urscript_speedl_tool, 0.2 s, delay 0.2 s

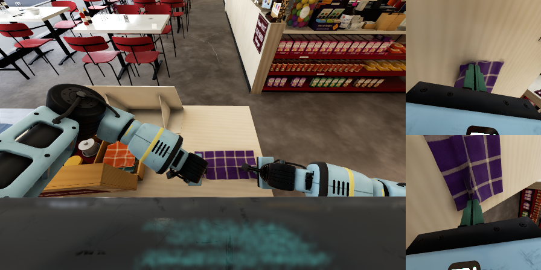R 230 595 280, 0 87 50, 2 -50 87, 2. L -28 595 278, 0 92 39, 1 -39 92, 2. Base. Head 0 52. Camera 625, 0 78 62, 100 0 0

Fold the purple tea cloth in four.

speedl(in_tool([-0.005, 0.026, -0.031, -0.13, 0.00, 0.00]), a=5) # right
rq_move(255) # right
speedl(in_tool([0.006, 0.024, -0.033, -0.15, 0.02, 0.01]), a=5) # left
rq_move(251) # left
set_base([0.000, 0.000, 0.00])
set_head([0.00, 0.00])
